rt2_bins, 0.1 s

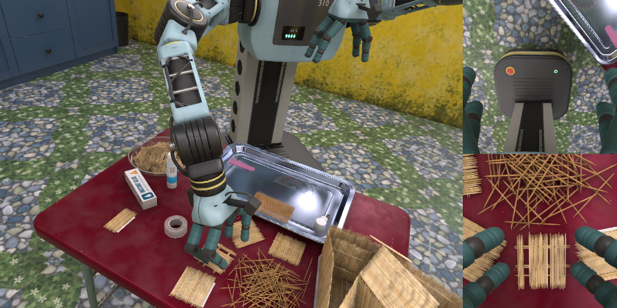R 639 -377 31, 26 22 -94, 64 -77 0, 57, tips 19 -37 119, 19 37 119, -19 36 119, -19 -36 119. L 346 -36 295, 0 0 -100, 0 -100 0, 112, tips 19 66 131, 19 -66 131, -19 -66 131, -19 66 131. Camera 1004 -529 514, -77 30 -56, 30 95 9

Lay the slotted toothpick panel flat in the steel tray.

0 128 128 123 128 128 128 125 128 128 128 128 128 128 128 128 128 128 128 128 128 128 128 128 128 128 0 128 128 128 128 128 128 128 128 128 128 128 128
